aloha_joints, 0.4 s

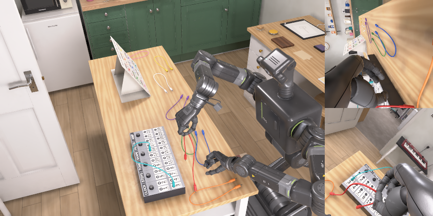R joints 131 13 -90 82 87 -83 61, 545 35 288, 0 0 -100, 99 17 0, 0, tips 17 40 107, 19 51 108, 7 45 63, -11 43 56, -22 42 51. L joints 118 59 -113 127 92 -21 -61, 471 91 94, 70 -26 -66, 34 94 0, 25, tips 15 -27 125, 24 -66 126, 6 -67 125, -10 -40 66, -21 -39 60. Torso joints 175. Base. Camera 887 928 1213, -20 -75 -63, -95 31 -6
[2.052, 1.034, -1.976, 2.214, 1.601, -0.358, -1.071, 0.26, 0.015, -0.027, 0.125, 0.024, -0.066, 0.126, 0.006, -0.067, 0.125, -0.010, -0.040, 0.066, -0.021, -0.039, 0.060, 2.291, 0.222, -1.563, 1.431, 1.521, -1.446, 1.070, 0.00, 0.017, 0.040, 0.107, 0.019, 0.051, 0.108, 0.007, 0.045, 0.063, -0.011, 0.043, 0.056, -0.022, 0.042, 0.051, 0.175, 0.000, 0.000, 0.000]

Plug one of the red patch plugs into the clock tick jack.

[2.052, 1.034, -1.976, 2.214, 1.601, -0.358, -1.071, 0.26, 0.015, -0.027, 0.125, 0.024, -0.066, 0.126, 0.006, -0.067, 0.126, -0.010, -0.040, 0.066, -0.021, -0.039, 0.059, 2.291, 0.222, -1.563, 1.431, 1.521, -1.447, 1.070, 0.01, 0.021, 0.061, 0.092, 0.024, 0.031, 0.092, 0.007, 0.045, 0.063, -0.011, 0.043, 0.056, -0.022, 0.042, 0.051, 0.175, 0.000, 0.000, 0.000]
